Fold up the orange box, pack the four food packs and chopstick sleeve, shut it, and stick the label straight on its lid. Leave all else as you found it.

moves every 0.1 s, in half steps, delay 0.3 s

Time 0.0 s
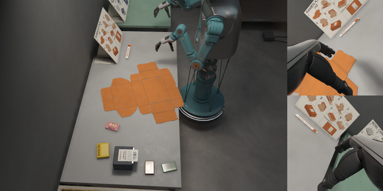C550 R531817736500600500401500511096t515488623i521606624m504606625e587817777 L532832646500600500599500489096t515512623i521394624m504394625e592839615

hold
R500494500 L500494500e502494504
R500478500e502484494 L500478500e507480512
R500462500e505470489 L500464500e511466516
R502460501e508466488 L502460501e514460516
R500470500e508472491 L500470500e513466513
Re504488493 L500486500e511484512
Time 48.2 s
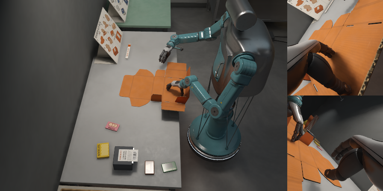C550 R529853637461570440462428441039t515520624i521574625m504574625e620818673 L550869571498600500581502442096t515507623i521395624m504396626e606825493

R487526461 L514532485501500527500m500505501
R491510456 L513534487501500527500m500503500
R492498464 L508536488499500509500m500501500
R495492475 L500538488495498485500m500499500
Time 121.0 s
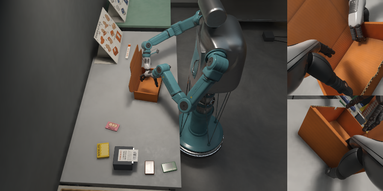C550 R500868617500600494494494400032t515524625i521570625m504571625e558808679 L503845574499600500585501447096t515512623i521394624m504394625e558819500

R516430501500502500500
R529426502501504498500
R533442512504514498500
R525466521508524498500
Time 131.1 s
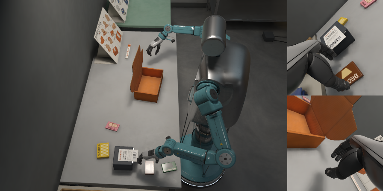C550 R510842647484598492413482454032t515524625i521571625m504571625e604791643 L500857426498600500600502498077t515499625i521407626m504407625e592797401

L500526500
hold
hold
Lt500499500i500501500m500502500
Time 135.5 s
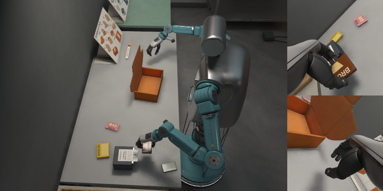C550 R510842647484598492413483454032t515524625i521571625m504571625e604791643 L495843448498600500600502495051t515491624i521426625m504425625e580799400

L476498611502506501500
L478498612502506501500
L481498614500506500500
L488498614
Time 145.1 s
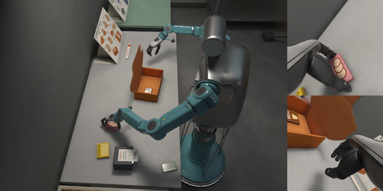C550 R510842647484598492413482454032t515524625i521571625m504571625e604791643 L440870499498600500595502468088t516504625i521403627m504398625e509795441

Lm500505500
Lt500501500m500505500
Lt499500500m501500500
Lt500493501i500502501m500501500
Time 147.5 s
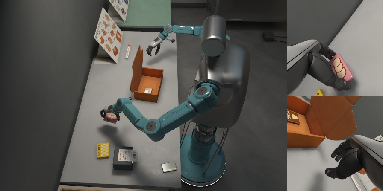C550 R510842647484598492413482454032t515524625i521571625m504571625e604791643 L441846500498600500595502468081t516501625i521403627m504405625e507786433

L599500550e502516511
L601500551501498498500e501520520
L602502549
L598500551498498499500
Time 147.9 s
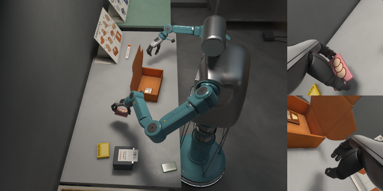C550 R510842647484598492413482454032t515524625i521571625m504571625e604791643 L460843509498600501595503469081t516501625i521403627m504405625e509787432

L593502558498498499500
L583500570
L567500584500496500500e493528591
L550500596500496500500
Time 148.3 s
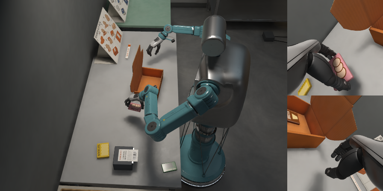C550 R510842647484598492413482454032t515524625i521571625m504571625e604791643 L479843518498600501595502470081t516501625i521403627m504405625e509792437

L529498607500496500500
L518500609498496499500
L512500610500494500500e512500617
L512500610500494500500t498491501i500503501m501508500e518492612
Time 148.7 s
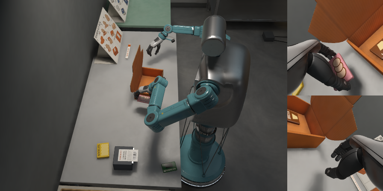C550 R510842647484598492413483454032t515524625i521571625m504571625e604791643 L494843538498600501596502473081t516501625i521403627m504405625e508799455

L510504609502496501500e528490608
L510514602502496501500e527482598
L506544568e521486566
L501570532e521506530
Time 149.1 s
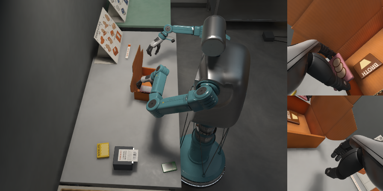C550 R510842647484598492413483454032t515524625i521571625m504571625e604791643 L497843561499600499597501477081t515501625i521404627m504405625e511799480

L498582506t500490501i500501500m500507500e523522508
L500578500e522526502
L498560499
L498544499
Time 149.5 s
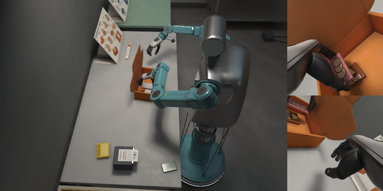C550 R510842647484598492413482454032t515524625i521571625m504571625e604791643 L498851573498600499598502478081t515501625i521404627m504406625e517798495

L501522498
L501508498
Lt501490501i500502501m500508500
hold
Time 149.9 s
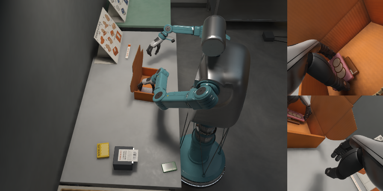C550 R510842647484598492413482454032t515524625i521571625m504571625e604791643 L498865573498600500598502478081t515501625i521404627m504405625e521802496

hold
Lt500495501i500501500m500504500
Lt499500500i500501500m501500500
Lt499501500i500499500m500499500
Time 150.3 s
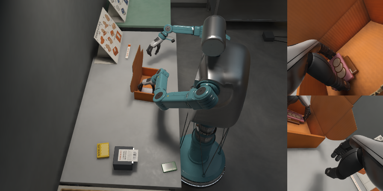C550 R510842647484598492413482454032t515524625i521571625m504571625e604791643 L498866573498600500598502478081t516501625i521404627m504405625e521802496

Lt499501500i500498500m500498500
Lt500502500i500497499m500498500
Lt500502500m500497500
Lt500506499i500495499m500491500
Lt500506499i500492498
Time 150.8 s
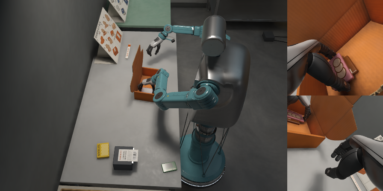C550 R510842647484598492413482454032t515524625i521571625m504571625e604791643 L498866573498600500598502478085t515503625i521402627m504404625e521802495

Lt500505499i500491498
Lt500503499
hold
hold
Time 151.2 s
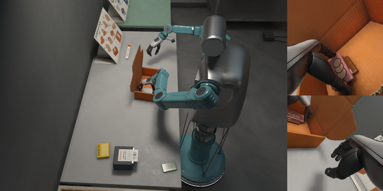C550 R510842647484598492413482454032t515524625i521571625m504571625e604791643 L498866573498600500598502478095t515508624i521400626m504396626e521802495

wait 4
L500488500
L500464500
L500434500
L500410500
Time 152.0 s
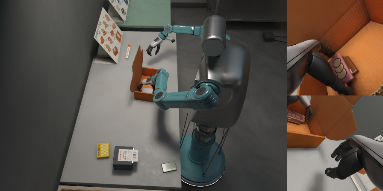C550 R510842647484598492413482454032t515524625i521571625m504571625e604791643 L498866573498600500598502478096t515511623i521396625m504395626e521802495

L498412482500498500500e466468483
L495430452498496499500
L490458420498494499500
L490482401500494500500
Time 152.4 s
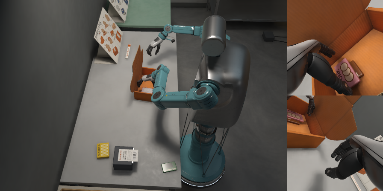C550 R510842647484598492413482454032t515524625i521571625m504571625e604791643 L498853573498600501598502478096t515511623i521396625m504395626e517799494

L489498393500494500500e475508403
L488502390498494499500e481502400
L488504390498492499500e487500399
L485504390498492499500e494496399
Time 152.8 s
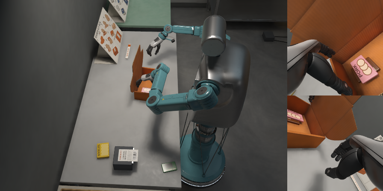C550 R510842647484598492413482454032t515524625i521571625m504571625e604791643 L497843562498600501598502481096t515511623i521396625m504394626e510797481

L476502394498492499500e497490398
L464500398498494499500e503482400
L450502404498494499500e507478404
L440502409498494499500e509472413
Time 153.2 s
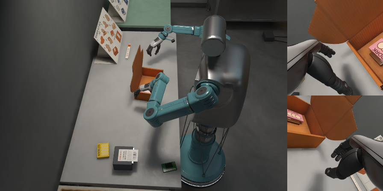C550 R510842647484598492413482454032t515524625i521571625m504571625e604791643 L494843536498600501599502486096t515511623i521396625m504394626e507797460

L434502414500492500500e511470421
L429500418500492500500
L426500419500494500500
L425498421500494500500
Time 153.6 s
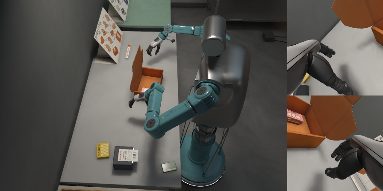C550 R510842647484598492413482454032t515524625i521571625m504571625e604791643 L486843518498600500599502490096t515511623i521396625m504394626e508793440

L426500419500494500500
L425500421500492500500
L426500419500492500500e510472466
L426500419499494502500e509472472
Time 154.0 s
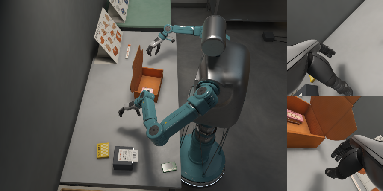C550 R510842647484598492413482454032t515524625i521571625m504571625e604791643 L469843499498600500600502495096t515511623i521396625m504394626e511787426

L428500420499494502500
L427500422500494500500
L425500421500494500500
L425498421502494501500
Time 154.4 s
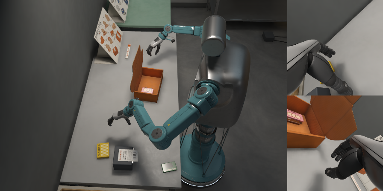C550 R510842647484598492413482454032t515524625i521571625m504571625e604791643 L453843482499600500600501500096t515511623i521396625m504394626e514781419

L428502420501492503500
L431512422499492502500
L447530442499494502500
L474550471500494500500
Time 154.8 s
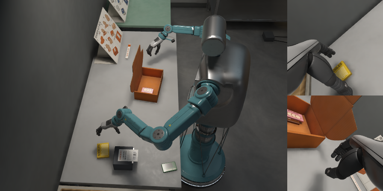C550 R510842647484598492413482454032t515524625i521571625m504571625e604791643 L438843465499600500600501504096t515511623i521396625m504394626e515779417

L493548493e494516517
L500526500e496506507
L500506500
hold
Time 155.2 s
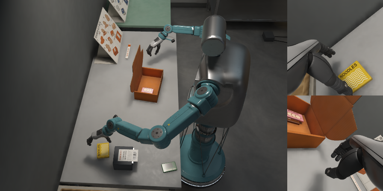C550 R510842647484598492413482454032t515524625i521571625m504571625e604791643 L427849453499600500600501509096t515511623i521396625m504394626e513781420

hold
L502526501t500496501i500503501m500502500
L506552502500498500500m500504500
L506564502t500496501i500501500m500499500
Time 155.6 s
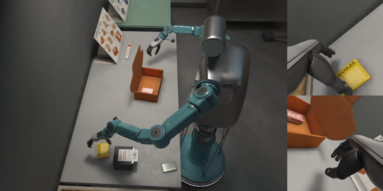C550 R510842647484598492413482454032t515524625i521571625m504571625e604791643 L427852453499600500600501510096t515511623i521396625m504394626e512782421

L504562500499498502500t500493501i500502500m500501500
L504554500t500499501i500499500m500502500
L503544499t500498501m500501500
L501524498t500503500i500494498m500502500
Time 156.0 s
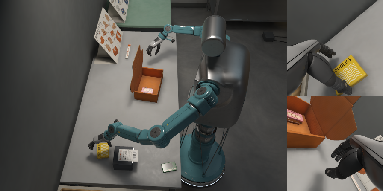C550 R510842647484598492413482454032t515524625i521571625m504571625e604791643 L428861453499600500599501511095t515508624i521399626m504397626e512786424

L499508502i500497499
Li500497499
hold
hold
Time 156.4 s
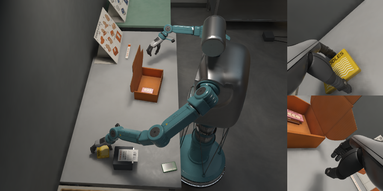C550 R510842647484598492413482454032t515524625i521571625m504571625e604791643 L428870453498600500599502511092t515506625i521400626m504398626e512790427

Lt500497500i500501500m500505500
hold
Lt500496500m500505500
Lt500496500m500505500
Lt500496500m500505500
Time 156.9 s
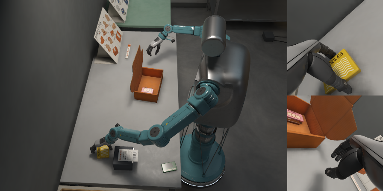C550 R510842647484598492413482454032t515524625i521571625m504571625e604791643 L428870453498600499599502511092t515507625i521399626m504399625e512790427

Lt500496500i501495498m500505500
Lt500496500i501491498m500505500
Lt500496500m500505500
Lt500496500i500493498m500505500
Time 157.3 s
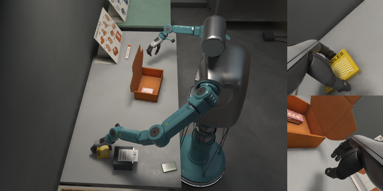C550 R510842647484598492413482454032t515524625i521571625m504571625e604791643 L428870453498600499599502511081t515502625i521405627m504407625e512790427

Lt499500500m499500500
Lt500495501i500501501m500501500
Lt500489501i500506502m500503500
Lt500485500i500508502m500505499
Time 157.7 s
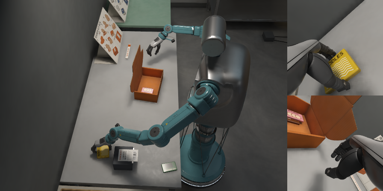C550 R510842647484598492413482454032t515524625i521571625m504571625e604791643 L428870453498600499599502511079t515499624i521398626m504412626e512790427

Lt500487500
L498494499i500504501m500507499
L498478499i500503500m501509499
L498458499m501510499
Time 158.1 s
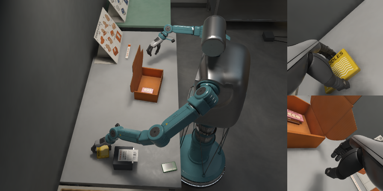C550 R510842647484598492413482454032t515524625i521571625m504571625e604791643 L428870453498600500599502511075t515497625i521402627m504411626e512790427

L500442500t499490500
L500438500e499466476
L499446502
L500464500
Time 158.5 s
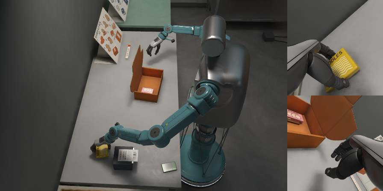C550 R510842647484598492413482454032t515524625i521571625m504571625e604791643 L428865453498600499599502511071t516495625i521407627m504410625e513788425

L500484500
hold
hold
hold
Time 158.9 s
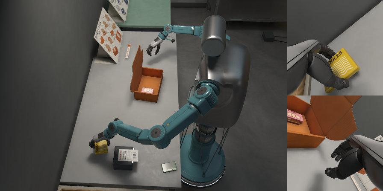C550 R510842647484598492413482454032t515524625i521571625m504571625e604791643 L428855453498600499599502511071t516495625i521407627m504410625e513783421

L500470500501510503500
L504440500501522506500
L515426503505528508500
L531434511505532508500
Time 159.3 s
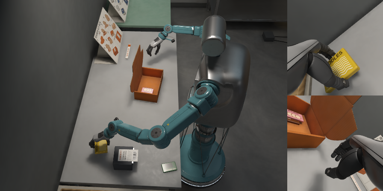C550 R510842647484598492413482454032t515524625i521571625m504571625e604791643 L428854453498600499599502510071t516495625i521407627m504410625e513782421

L554458520503534509500
L576480530503534509500
L590496534503534509500
L593500536502534508500
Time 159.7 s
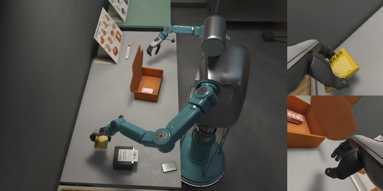C550 R510842647484598492413482454032t515524625i521571625m504571625e604791643 L432840455492600503599508490071t516495625i521407627m504410625e517776412

L595502538502534508500
L595502538505534508500
L594502535505534508500
L593502534505532508500
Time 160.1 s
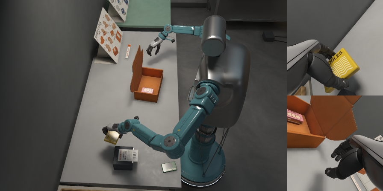C550 R510842647484598492413482454032t515524625i521571625m504571625e604791643 L450839462486599506593516466071t516495625i521407627m504410625e527772402

L580502531503528507500
L562500526501522506500
L536500514501514503500
hold
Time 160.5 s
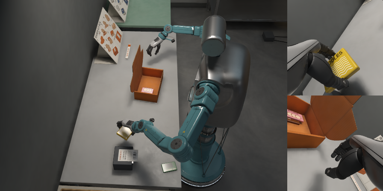C550 R510842647484598492413482454032t515524625i521571625m504571625e604791643 L469839470482597513581523446071t516495625i521407627m504410625e535768396

hold
hold
hold
B500497501
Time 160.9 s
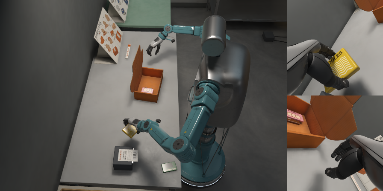C550 R510842647484598492413482454032t515524625i521571625m504571625e604791643 L476839472481597515576524439071t516495625i521407627m504410625e538766395

B502489505
B504478511
Lt498490500 B505467517
B506457521
B508449525
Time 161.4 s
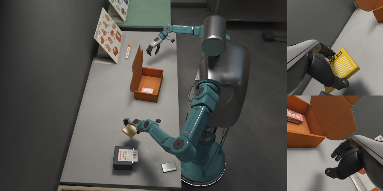C550 R510842648484598492413483454032t515524625i521571625m504571625e604791645 L476839473481597515576524440071t516495625i521407627m504410625e539766396

B510442529
B511438531
B511437531
B511437531
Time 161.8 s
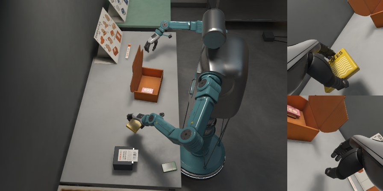C550 R505842660485598491416483449032t515524625i521571625m504571625e599791663 L482839483480597514580524445071t515495625i521407627m504410625e549766410

B510439531
B509443529
B508450525
B507458521
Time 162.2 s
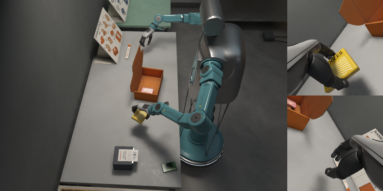C550 R495842678486598489421482441032t515524625i521571625m504571625e588791690 L489839500479597512585524453071t515495625i521407627m504410625e563766434

B506467517
B504477512
B502489506
hold
